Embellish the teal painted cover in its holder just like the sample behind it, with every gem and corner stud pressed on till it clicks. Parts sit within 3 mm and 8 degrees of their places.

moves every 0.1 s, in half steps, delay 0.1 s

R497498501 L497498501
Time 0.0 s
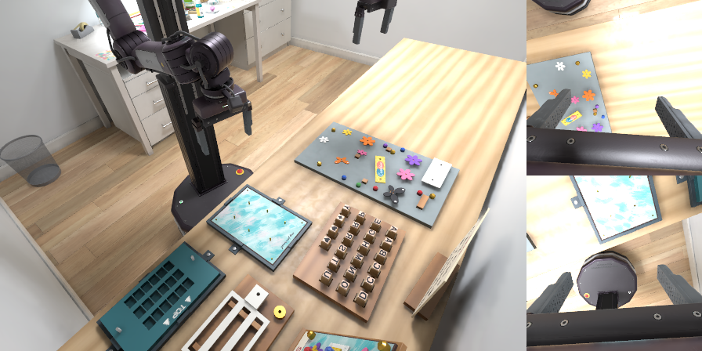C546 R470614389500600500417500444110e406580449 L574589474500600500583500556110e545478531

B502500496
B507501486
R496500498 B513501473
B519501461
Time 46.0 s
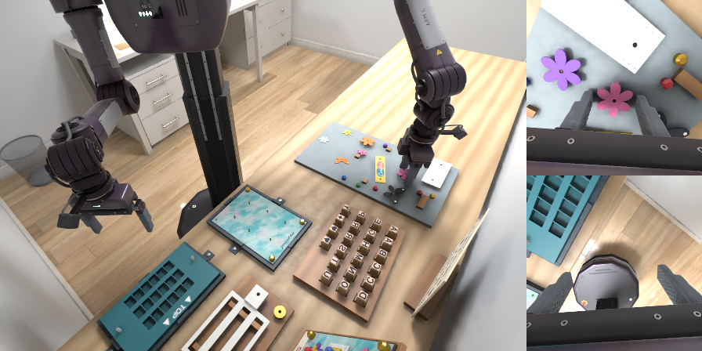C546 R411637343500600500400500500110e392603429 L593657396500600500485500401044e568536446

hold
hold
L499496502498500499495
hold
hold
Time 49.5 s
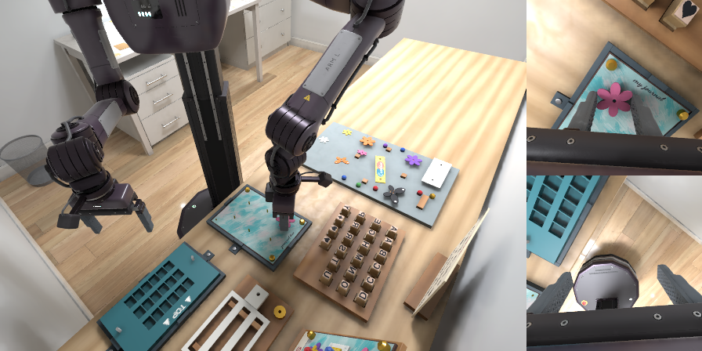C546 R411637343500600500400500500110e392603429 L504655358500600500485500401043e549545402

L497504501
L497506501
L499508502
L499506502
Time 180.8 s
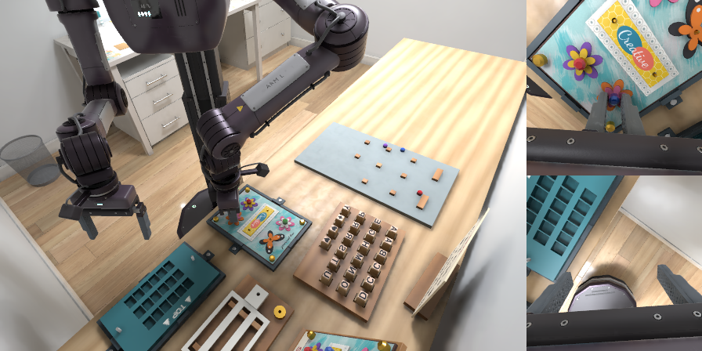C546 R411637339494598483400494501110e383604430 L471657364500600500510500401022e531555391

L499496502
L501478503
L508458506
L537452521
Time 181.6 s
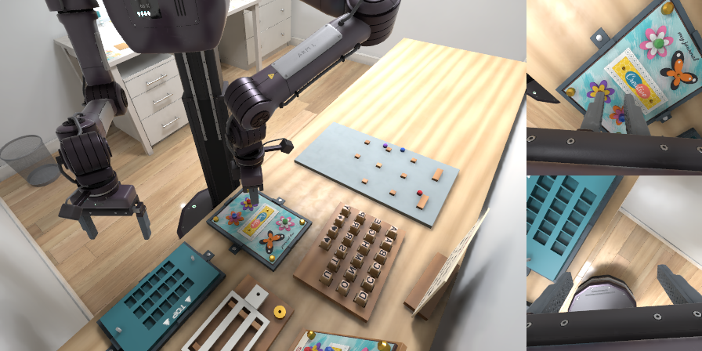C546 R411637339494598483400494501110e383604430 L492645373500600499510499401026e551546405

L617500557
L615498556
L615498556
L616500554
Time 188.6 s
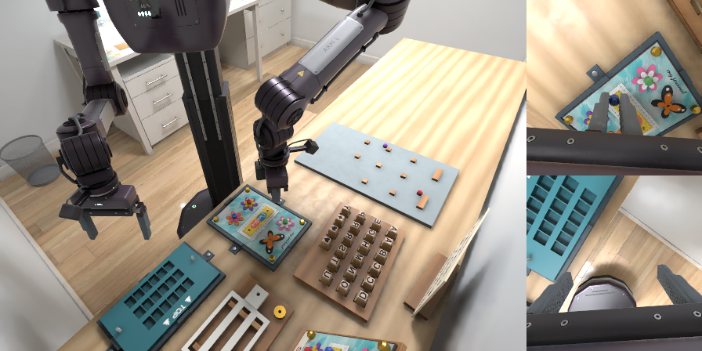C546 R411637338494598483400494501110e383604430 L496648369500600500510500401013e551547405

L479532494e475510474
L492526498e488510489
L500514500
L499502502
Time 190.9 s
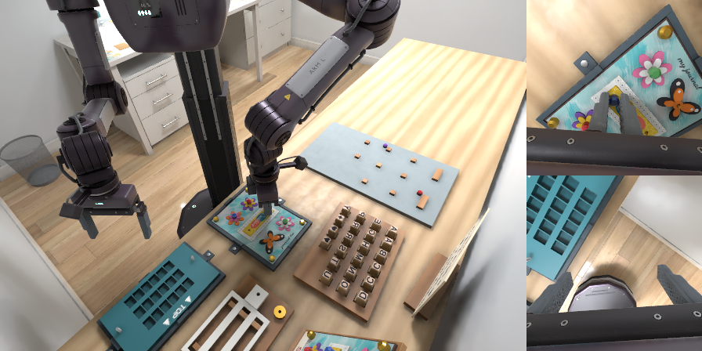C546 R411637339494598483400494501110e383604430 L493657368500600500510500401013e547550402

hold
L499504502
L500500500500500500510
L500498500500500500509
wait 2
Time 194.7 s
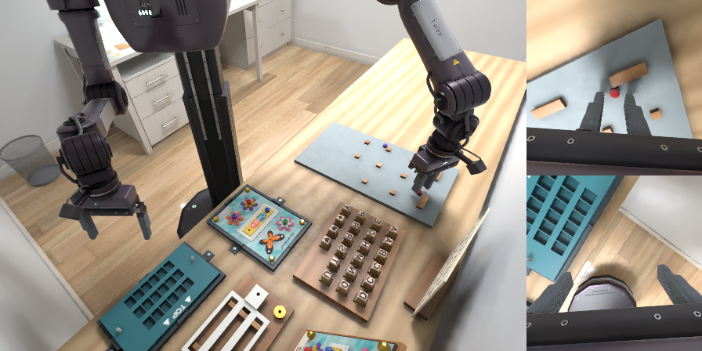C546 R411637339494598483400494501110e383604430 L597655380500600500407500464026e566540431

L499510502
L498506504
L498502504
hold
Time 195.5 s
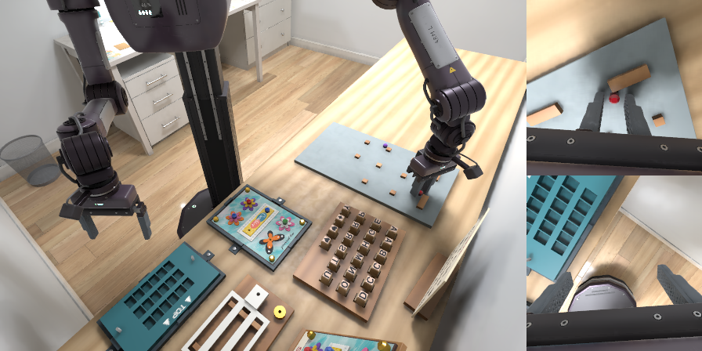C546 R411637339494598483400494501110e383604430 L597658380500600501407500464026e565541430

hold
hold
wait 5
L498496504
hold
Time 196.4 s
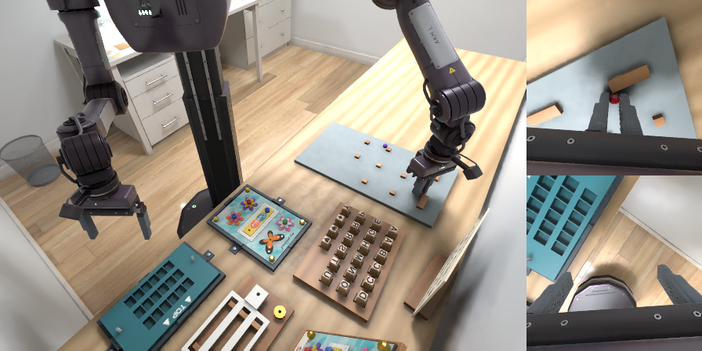C546 R411637339494598483400494501110e383604430 L597658380500600501407500464013e565541430

hold
hold
L496478503
L490456502
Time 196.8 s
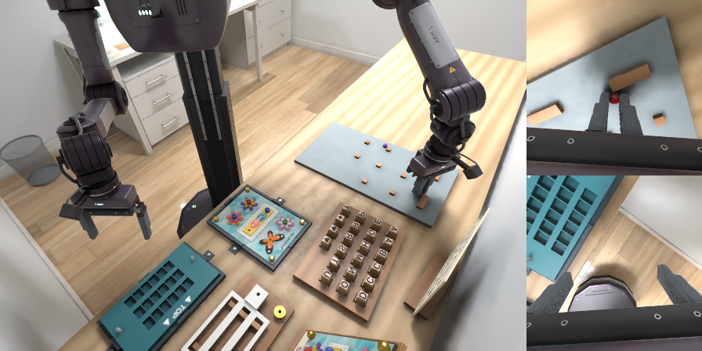C546 R411637338494598483400494501110e383604430 L597656380500600501407500464013e565540431

L464446495
L435448487
L406462481
L384478477
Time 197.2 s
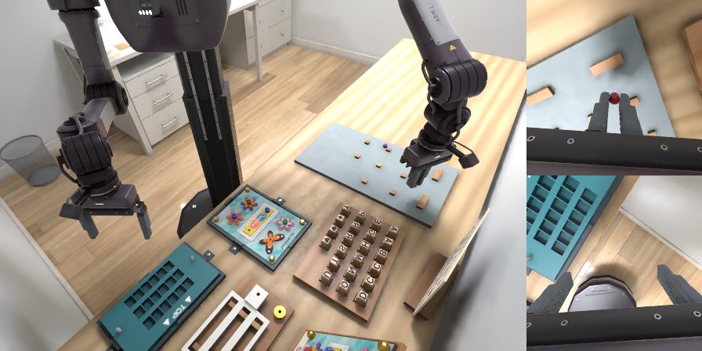C546 R411637339494598483400494501110e383604430 L584646377500600500407501464013e567536438

L377490473
L377498473499500502500
L379500474
L379498474e489502452
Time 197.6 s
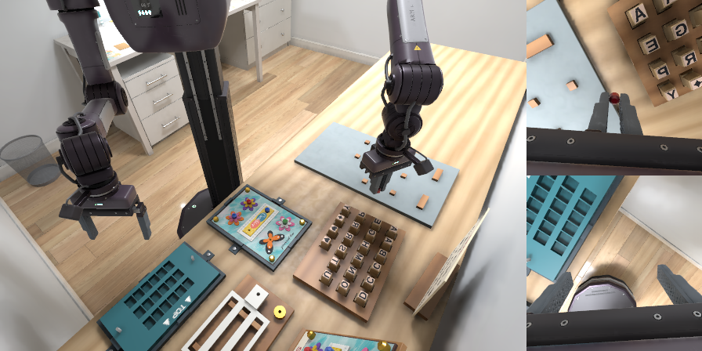C546 R411637338494598483400494501110e383604430 L557645371500600500407500464013e566537434

L378498476
L377496473
L375498477
L378498476
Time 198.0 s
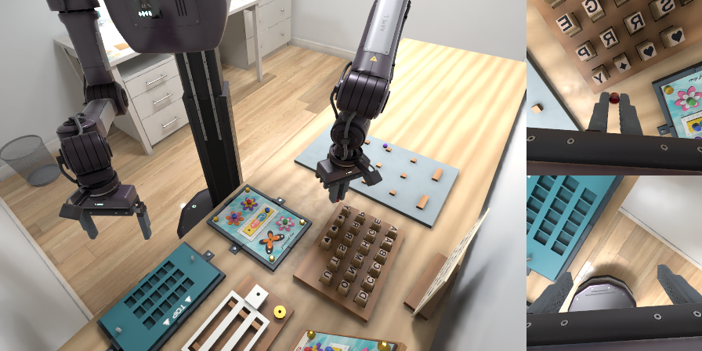C546 R411637339494598483400494501110e383604430 L530645365500600500407500464013e562538421

L378500476
L379498474e446510416
L379498474
L383500474
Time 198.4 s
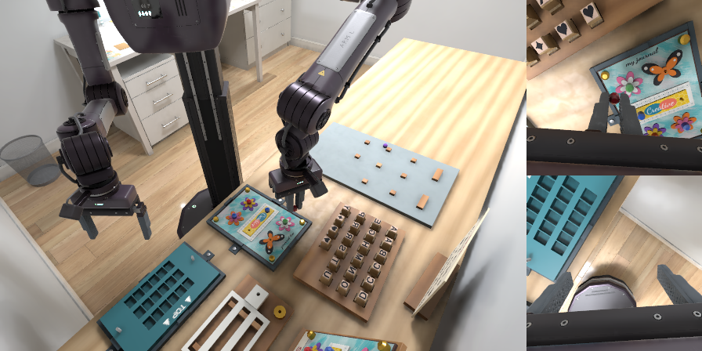C546 R411637338494598483400494501110e383604430 L503645359500600500407500464013e551541404

L395506481
L411510482
L432520488
L453528492
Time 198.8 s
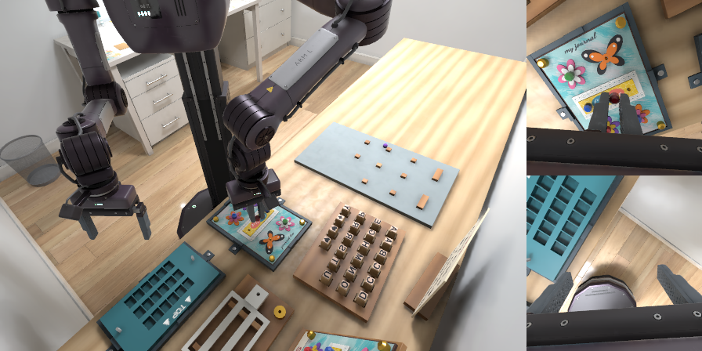C546 R411637338494598483400494501110e383604430 L484648354500600500407500464013e538546392

L477530497
L493526501
L501514503
hold
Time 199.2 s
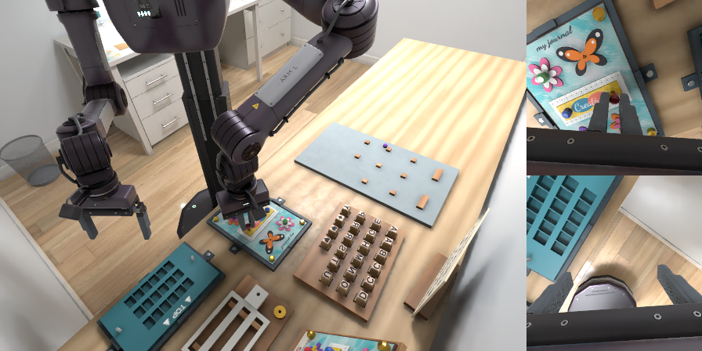C546 R411637339494598483400494501110e383604430 L481654354500600500407500464013e534549390

hold
hold
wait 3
L500500500
hold
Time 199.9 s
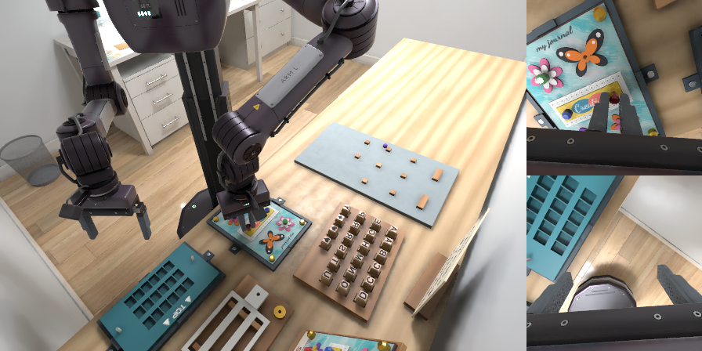C546 R411637339494598483400494501110e383604430 L481654354500600500407500464013e534549391

hold
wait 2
L499502502
L499506502
L498506504
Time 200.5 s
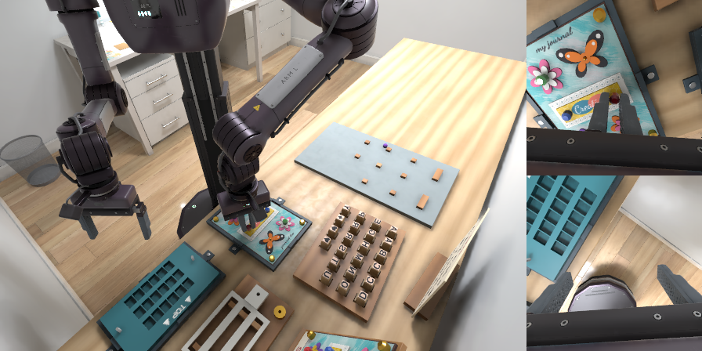C546 R411637339494598483400494501110e383604430 L481655353500600500407500464013e534550390

L498504504
L499504502
L499504502
hold
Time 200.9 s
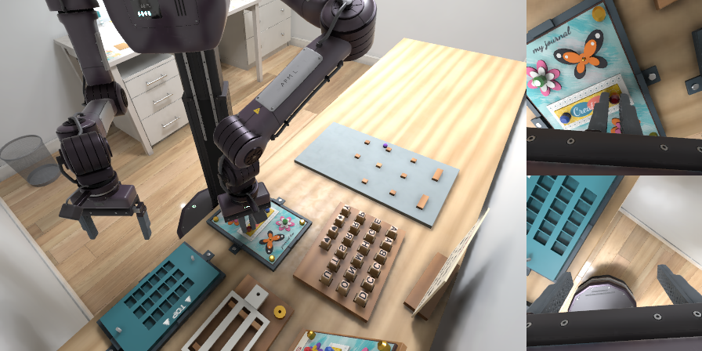C546 R411637339494598483400494501110e383604430 L481656353500600500407500464013e534550390

hold
hold
hold
L499502502
L499506502
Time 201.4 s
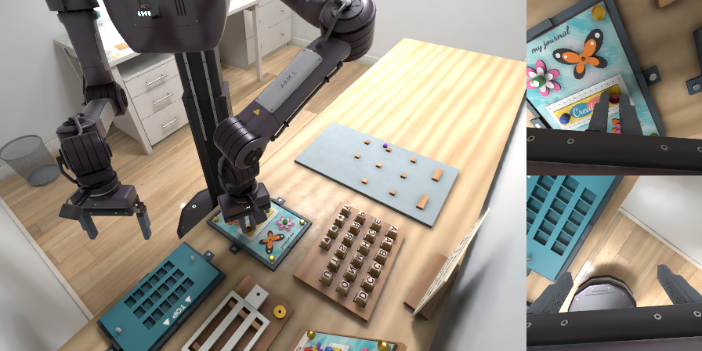C546 R411637339494598483400494501110e383604430 L481657354500600500407500464013e534550390

L499508502
L499512502
hold
L499512502
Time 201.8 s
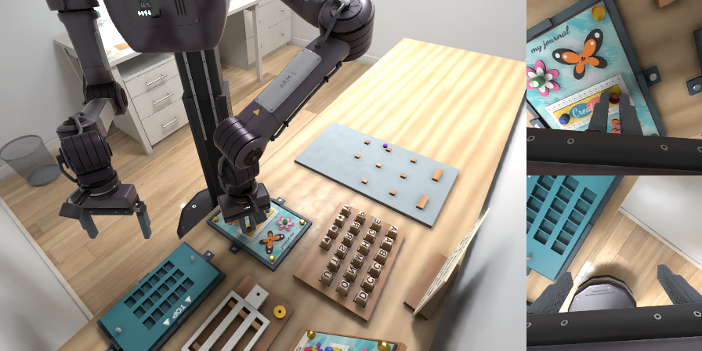C546 R411637339494598483400494501110e383604430 L481657354500600500407500464013e533551390

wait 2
L499504502
L499500502500500500510
L499498502500500500509
hold
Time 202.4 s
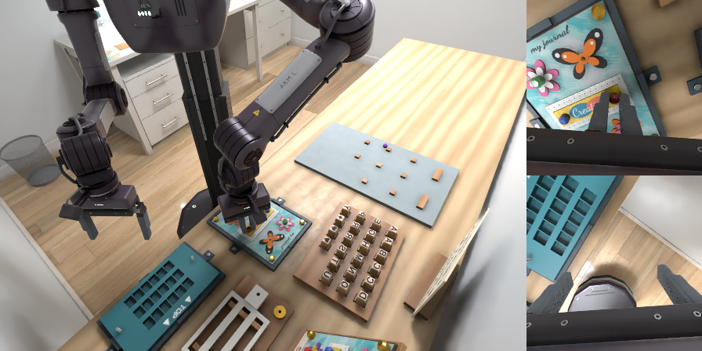C546 R411637338494598483400494501110e383604430 L481657354500600500406500465013e533551390

hold
hold
hold
L501496503
L501478503
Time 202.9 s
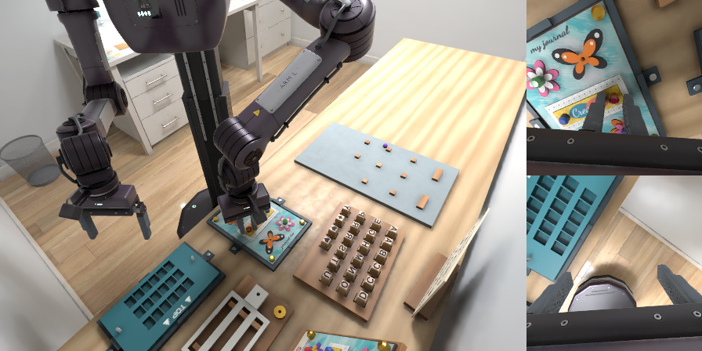C546 R411637339494598483400494501110e383604430 L481657354500600500407500464022e534550390

L504460506
L527452523e531468514
L553454541500500500504
L578468558
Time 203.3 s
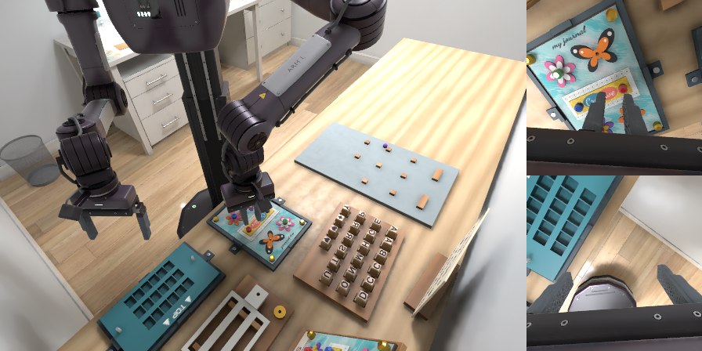C546 R411637338494598483400494501110e383604430 L487647358500600500407500464022e542544395

L593484568
L598494572
L597498574
L597500574
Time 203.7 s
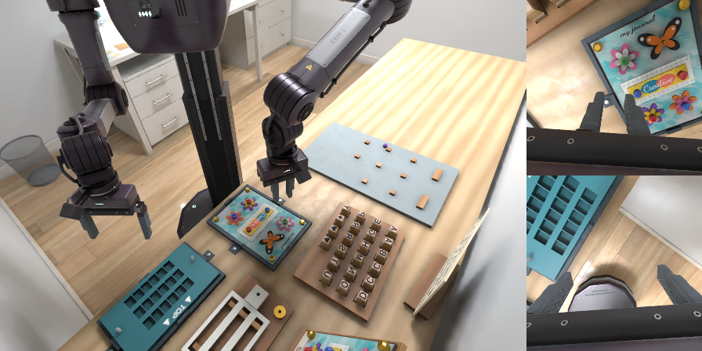C546 R411637339494598483400494501110e383604430 L509645373500600500407500464026e559540415

L596500571
L598498572
L598498572
L598500572
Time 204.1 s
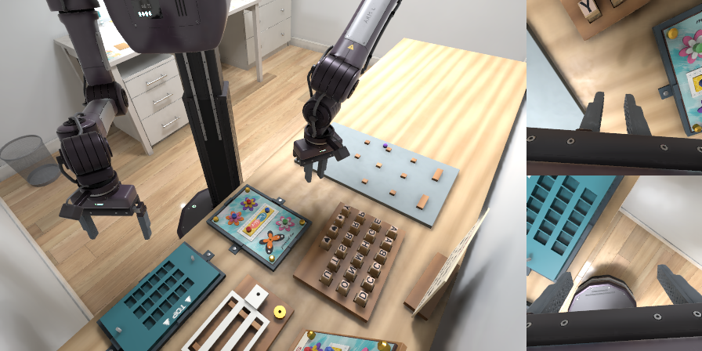C546 R411637339494598483400494501110e383604430 L531645389500600500407500465026e568536441

L598500572
L598498572
L598498572e492480590
L596498571e488486581
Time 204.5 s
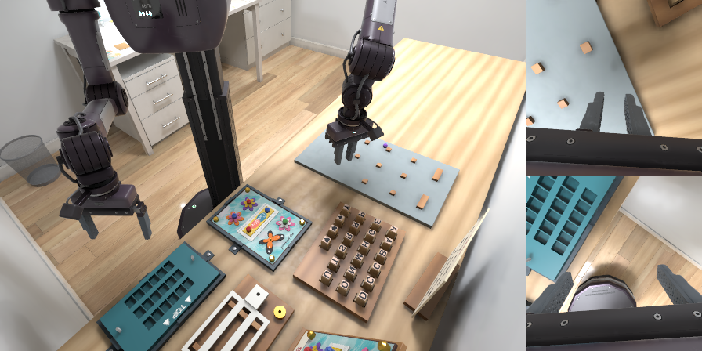C546 R411637339494598483400494501110e383604430 L553645405500600500407500465026e568531463

L596498571
L596498571
L593500569
L583502562e489492530
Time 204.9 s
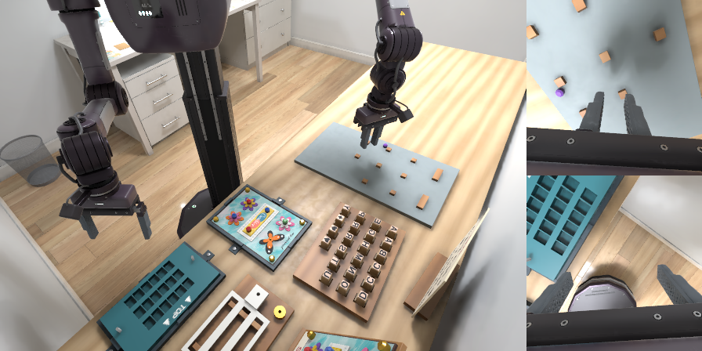C546 R411637339494598483400494501110e383604430 L575645421499600500407499465026e564527476

L571506554
L555512542
L538520531
L519524516
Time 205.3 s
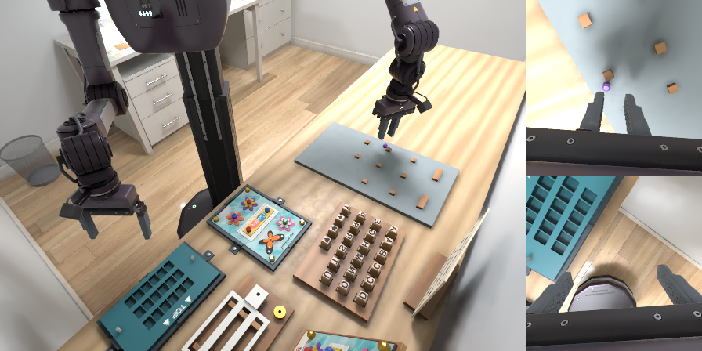C546 R411637339494598483400494501110e383604430 L588649430499600500407499464026e564527478

L506522505
L499512502
L496502503
hold
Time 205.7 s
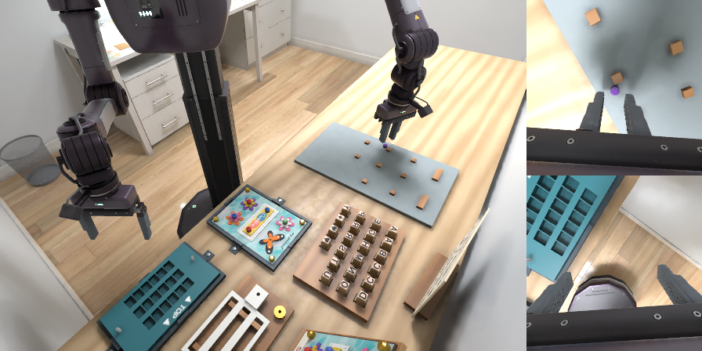C546 R411637338494598483400494501110e383604430 L589652430500600500407500465026e564527476

hold
L497506501
L497514501
L497518501
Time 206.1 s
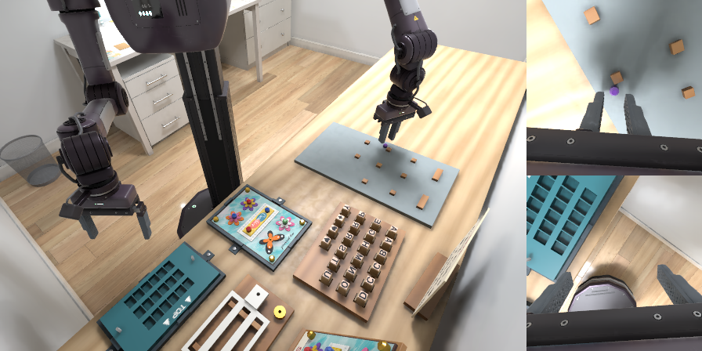C546 R411637339494598483400494501110e383604430 L589654431500600500407500464026e565528475

L497516501
L498514504
L498510504
L497506501
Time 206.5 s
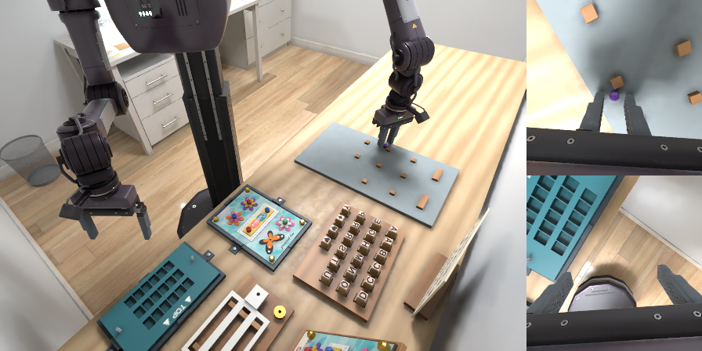C546 R411637339494598483400494501110e383604430 L589657431500600500407500464026e566529472

L497504501
hold
hold
L499498502500500500474
hold
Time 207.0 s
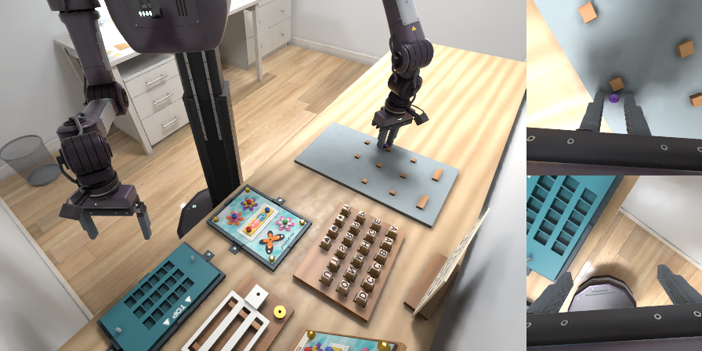C546 R411637339494598483400494501110e383604430 L589658431500600500407500464026e566529471

hold
hold
hold
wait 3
L497476501e495500520
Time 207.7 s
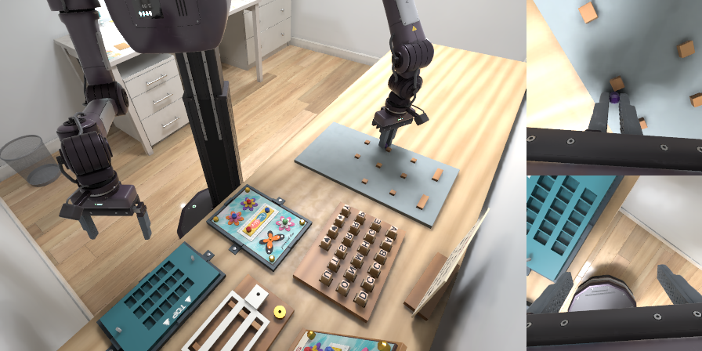C546 R411637339494598483400494501110e383604430 L589658431500600500407500464013e566529471

L490454497
L468446479
L444448456
L422464433
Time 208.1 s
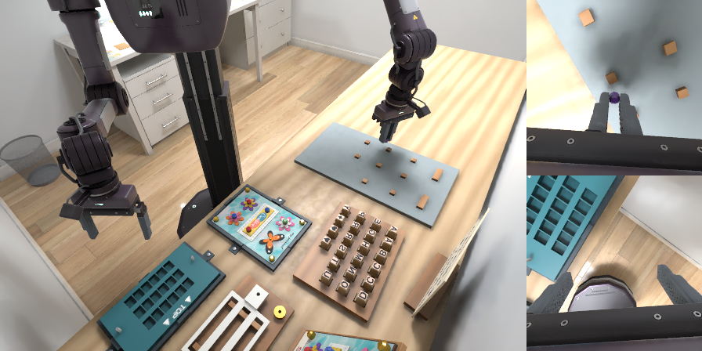C546 R411637339494598483400494501110e383604430 L584649427500600500407500464013e564527477

L408482420
L404492415500500500500
L404498415
L401498416
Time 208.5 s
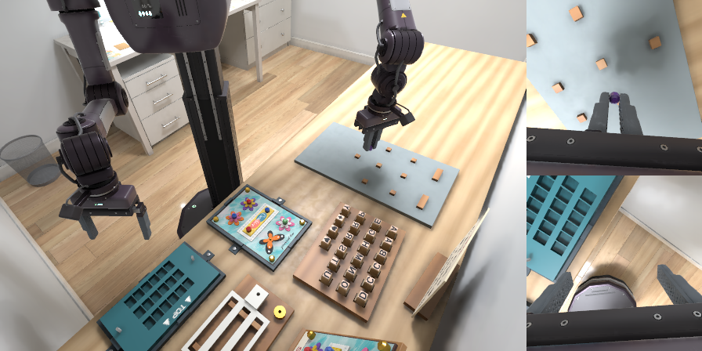C546 R411637338494598483400494501110e383604430 L564645409500600500407500464013e567530465

L401498416
L401498416
L401498416
L401498416e485518380
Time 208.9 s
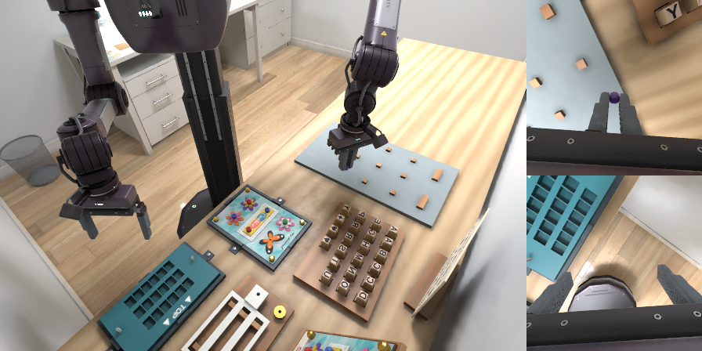C546 R411637339494598483400494501110e383604430 L543645390500600500407500464013e568536443

L403498417
L404496415
L402498419
L403498417
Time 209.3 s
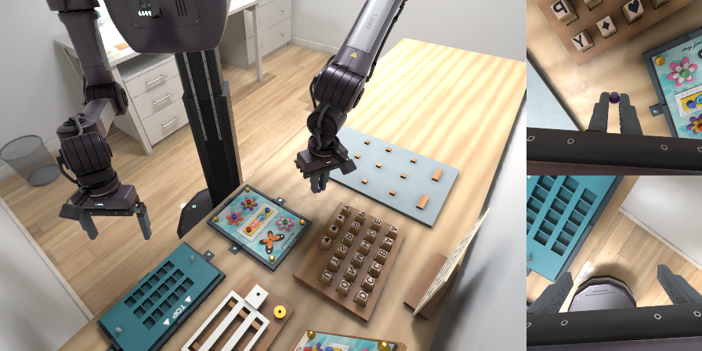C546 R411637338494598483400494501110e383604430 L521645370500600500407500464013e560539417

L404500420
L412504426
L424510437e432514427
L443520453e440514445
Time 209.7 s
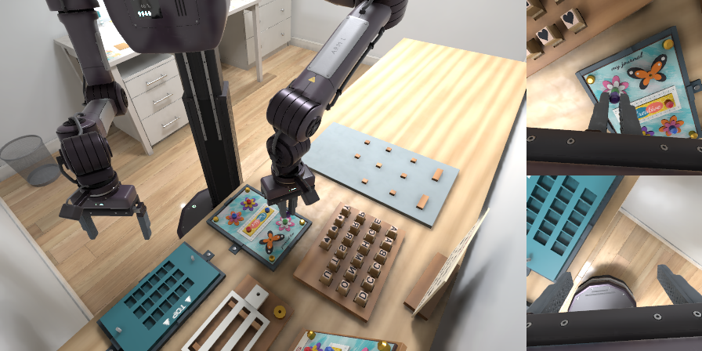C546 R411637338494598483400494501110e383604430 L501646353500600501407500464013e545543398

L462528469e452518462
L480532487
L493526496
L501514503
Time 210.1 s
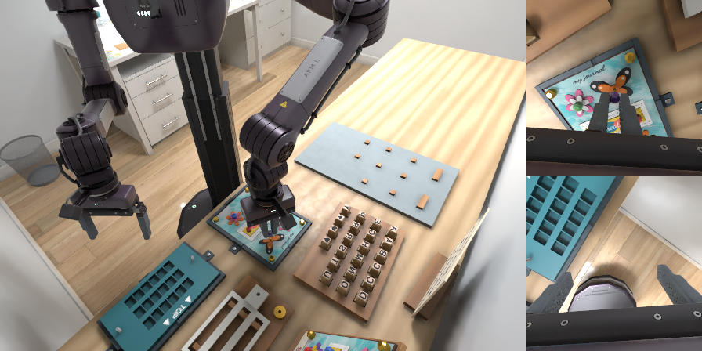C546 R411637339494598483400494501110e383604430 L494653347500600500407500464013e538547393

hold
hold
hold
hold
L499502502
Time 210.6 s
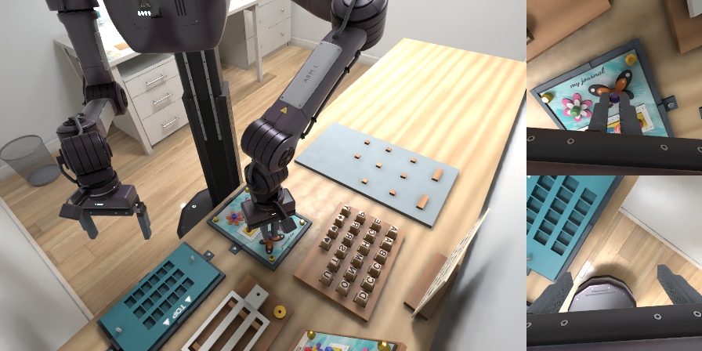C546 R411637339494598483400494501110e383604430 L494654347500600500407500464013e539547393

L498504504
L498504504
L496504503
L498506504
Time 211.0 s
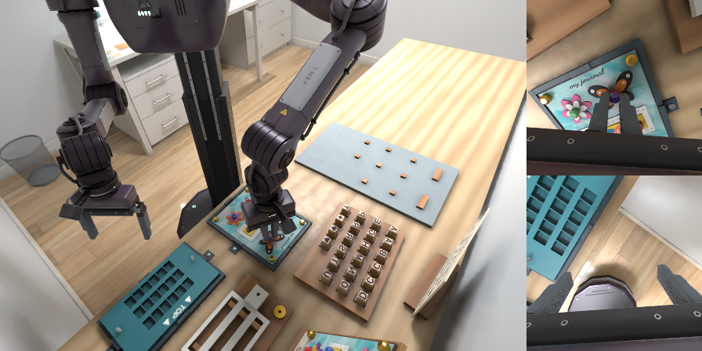C546 R411637339494598483400494501110e383604430 L494655347500600500407500464013e538548393

L498504504
L499502502
hold
hold
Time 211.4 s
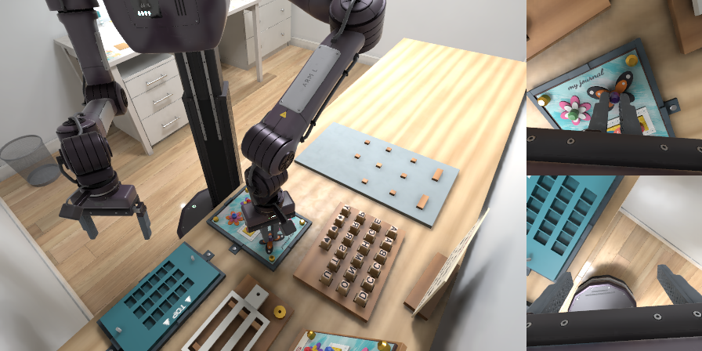C546 R411637339494598483400494501110e383604430 L494656347500600500407500464013e538548393

hold
L499502502
L499506502
L499510502
L499514502
hold
